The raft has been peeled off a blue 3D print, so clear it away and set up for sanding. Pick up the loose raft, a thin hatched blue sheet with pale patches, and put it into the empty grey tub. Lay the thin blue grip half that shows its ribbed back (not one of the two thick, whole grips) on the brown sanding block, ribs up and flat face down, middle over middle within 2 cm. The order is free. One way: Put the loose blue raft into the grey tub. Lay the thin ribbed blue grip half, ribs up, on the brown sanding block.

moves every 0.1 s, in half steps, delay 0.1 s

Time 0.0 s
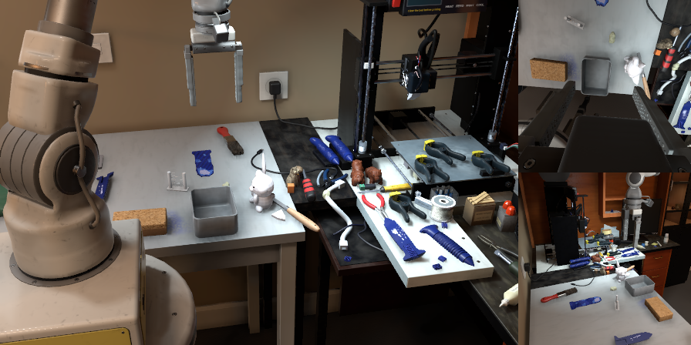C530 R474610513500600500599500517080e449505443

hold
R500504500
R500516500e500516500
R500534500e500534500
R500550500e500548500
R500560500e502552504
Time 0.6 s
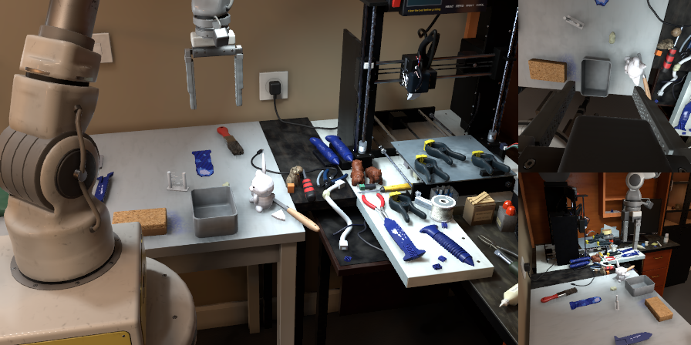C530 R474614513500600500599500517080e449510443

R500556500e502550502
R500554500e500550502
R500548500e500548500
R500548500e500548500
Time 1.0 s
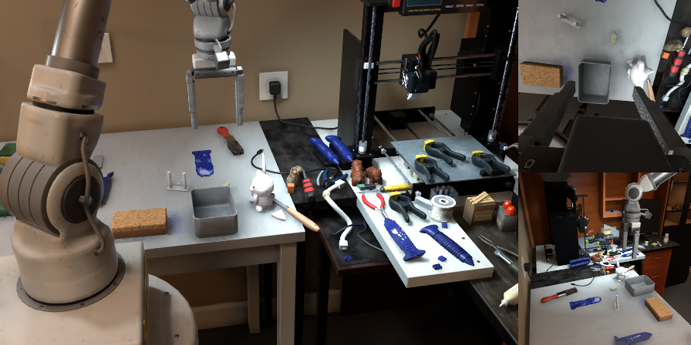C530 R474626513500600500599500517080e449520444

R500546500e500546498
R500544500e500546498
R500538500e498544496
R500524500e496536494
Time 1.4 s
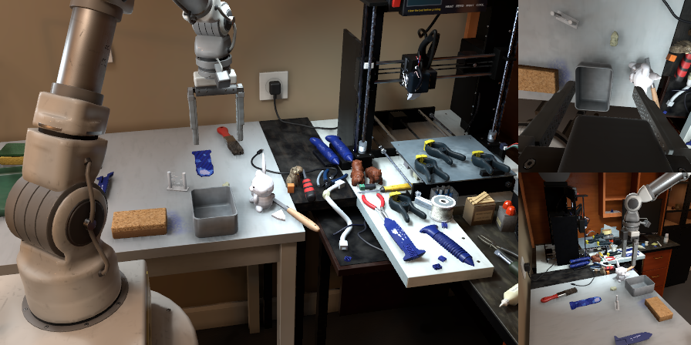C530 R474634513500600500599500517080e449528443

hold
hold
hold
hold
